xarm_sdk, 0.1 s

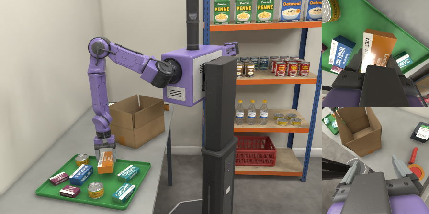R 424 -267 299, 20 71 -67, 96 -26 0, 94. L 281 442 70, -4 5 -100, -76 -65 0, 68. Base. Camera -673 1216 777, 57 -74 -35, -80 -60 -4
right.set_servo_cartesian([424.3, -267.1, 298.9, 179.9, -47.7, 74.8])
right.set_gripper_position(847)
left.set_servo_cartesian([281.3, 442.1, 69.9, -179.8, 3.9, -49.3])
left.set_gripper_position(612)
base.move(0.0, 0.0, 0.0)

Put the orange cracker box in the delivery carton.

right.set_servo_cartesian([424.2, -266.9, 299.0, 179.9, -47.7, 74.8])
right.set_gripper_position(846)
left.set_servo_cartesian([280.9, 442.0, 74.3, -179.9, 4.0, -49.3])
left.set_gripper_position(588)
